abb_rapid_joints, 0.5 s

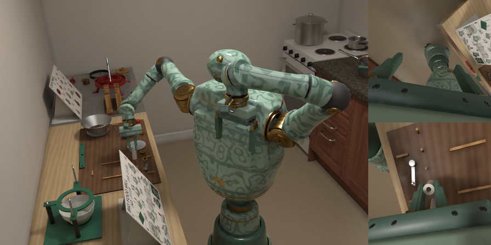R joints 71 124 -111 105 -73 53 -110, 135 -568 108, 20 27 -94, 81 -59 0, 19. L joints 163 43 -119 102 -88 125 -173, 355 233 545, 7 0 -100, 0 -100 0, 110. Torso joints 385. Base. Camera 1199 847 1168, -63 -62 -47, -67 74 -6
T_ROB_R: MoveAbsJ [70.6,124.0,-110.7,105.5,-72.7,53.3,-109.9], vmax, fine, tool0;
T_ROB_R: g_MoveTo 19.0;
T_ROB_L: MoveAbsJ [162.8,43.4,-119.1,102.1,-88.0,125.3,-172.8], vmax, fine, tool0;
T_ROB_L: g_MoveTo 110.0;
Set_torso [385.0];
Set_base [0.0,0.0,0.0];

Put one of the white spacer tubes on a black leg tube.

T_ROB_R: MoveAbsJ [64.5,115.6,-89.3,115.2,-84.9,56.0,-73.4], vmax, fine, tool0;
T_ROB_R: g_MoveTo 0.0;
T_ROB_L: MoveAbsJ [162.8,43.5,-119.1,102.2,-87.9,125.2,-172.6], vmax, fine, tool0;
